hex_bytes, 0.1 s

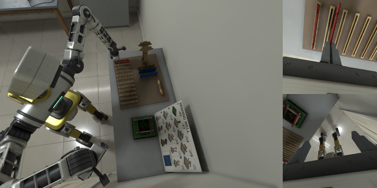R -157 674 -17, 0 100 -1, -50 0 -86, 110. L -153 1047 756, 15 99 3, 20 0 -98, 3. Base. Camera 1123, 4 92 40, 100 -4 0

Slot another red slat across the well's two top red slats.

80080080080080080000082B90F7B1800800800FFF800800800
